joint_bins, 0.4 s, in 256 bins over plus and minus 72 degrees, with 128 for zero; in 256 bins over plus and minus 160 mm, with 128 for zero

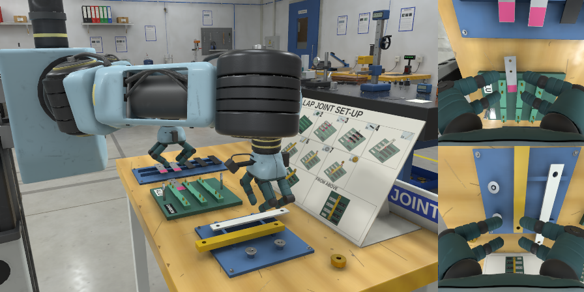R joints 100 63 -110 120 88 -78 -28, 406 -233 87, 0 0 -100, 9 100 0, 22, tips 19 -19 109, 19 19 109, -19 19 109, -19 -19 109. L joints 94 60 -108 130 -98 77 66, 357 188 68, 0 0 -100, 100 -8 0, 29, tips 18 23 108, 19 -23 108, -19 -23 109, -19 23 109. Torso joints 669. Base. Camera 6 -778 425, 45 85 -28, 88 -48 -2

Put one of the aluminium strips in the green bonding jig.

128 128 128 128 128 128 128 50 128 128 128 128 128 128 128 128 128 128 128 128 120 125 124 123 118 122 131 64 128 129 129 128 125 129 128 127 129 128 129 129 128 128 128 128
